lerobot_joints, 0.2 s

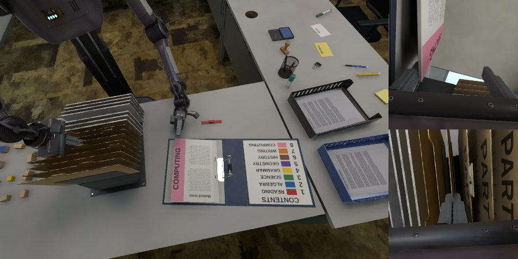R joints 105 44 -115 89 -62 26 72, 538 -175 1035, -3 34 -94, 92 -36 -16, 1. L joints 15 20 -34 48 -5 43 -57, 607 148 820, 82 -58 2, 11 18 98, 100. Torso joints 819. Base. Camera 982 62 1616, -41 20 -89, 52 85 -5
{"right_j1.pos": 104.6, "right_j2.pos": 43.5, "right_j3.pos": -114.6, "right_j4.pos": 88.8, "right_j5.pos": -61.5, "right_j6.pos": 25.7, "right_j7.pos": 71.6, "right_grip.pos": 1, "left_j1.pos": 14.9, "left_j2.pos": 20.0, "left_j3.pos": -33.6, "left_j4.pos": 47.7, "left_j5.pos": -5.4, "left_j6.pos": 43.3, "left_j7.pos": -56.8, "left_grip.pos": 91, "t1.pos": 819.4, "forward.pos": 0.0, "left.pos": 0.0, "turn_left.pos": 0.0}

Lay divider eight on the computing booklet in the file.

{"right_j1.pos": 106.8, "right_j2.pos": 43.5, "right_j3.pos": -113.4, "right_j4.pos": 88.4, "right_j5.pos": -63.9, "right_j6.pos": 27.7, "right_j7.pos": 71.5, "right_grip.pos": 0, "left_j1.pos": 14.5, "left_j2.pos": 21.5, "left_j3.pos": -35.5, "left_j4.pos": 48.7, "left_j5.pos": -6.8, "left_j6.pos": 45.3, "left_j7.pos": -57.0, "left_grip.pos": 91, "t1.pos": 819.5, "forward.pos": 0.0, "left.pos": 0.1, "turn_left.pos": 0.0}
